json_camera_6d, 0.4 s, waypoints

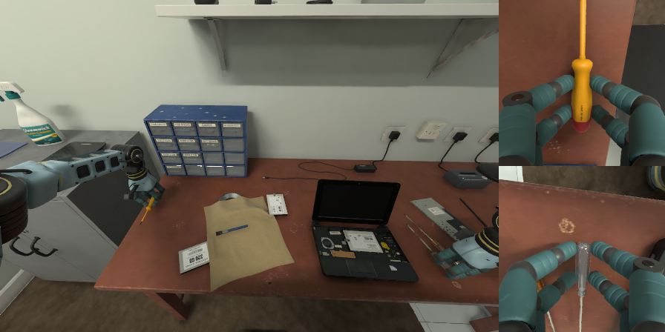R 578 294 494, 0 77 63, -100 6 -7, 12, tips 19 -12 131, 19 16 131, -19 14 131, -19 -13 131. L -385 135 682, 0 77 64, -100 -1 2, 13, tips 19 14 130, 19 -15 131, -19 -17 131, -19 17 131. Base. Camera 580, 0 -77 -63
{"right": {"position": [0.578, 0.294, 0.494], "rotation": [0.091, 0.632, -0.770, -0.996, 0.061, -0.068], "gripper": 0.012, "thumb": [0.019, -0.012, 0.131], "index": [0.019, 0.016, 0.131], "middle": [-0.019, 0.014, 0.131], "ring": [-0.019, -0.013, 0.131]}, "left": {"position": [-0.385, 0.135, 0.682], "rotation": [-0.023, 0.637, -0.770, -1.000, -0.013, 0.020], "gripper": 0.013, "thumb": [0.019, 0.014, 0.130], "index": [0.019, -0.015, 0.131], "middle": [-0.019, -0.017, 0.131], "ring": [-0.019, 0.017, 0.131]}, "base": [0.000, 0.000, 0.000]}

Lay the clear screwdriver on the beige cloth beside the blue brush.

{"right": {"position": [0.513, 0.269, 0.451], "rotation": [-0.025, 0.635, -0.772, -1.000, -0.012, 0.022], "gripper": 0.000, "thumb": [0.019, -0.006, 0.128], "index": [0.019, 0.006, 0.127], "middle": [-0.019, 0.005, 0.127], "ring": [-0.019, -0.005, 0.128]}, "left": {"position": [-0.350, 0.133, 0.616], "rotation": [-0.335, 0.602, -0.725, -0.942, -0.213, 0.259], "gripper": 0.000, "thumb": [0.019, 0.003, 0.126], "index": [0.019, 0.003, 0.122], "middle": [-0.019, 0.004, 0.122], "ring": [-0.019, -0.003, 0.122]}, "base": [0.000, 0.000, 0.000]}
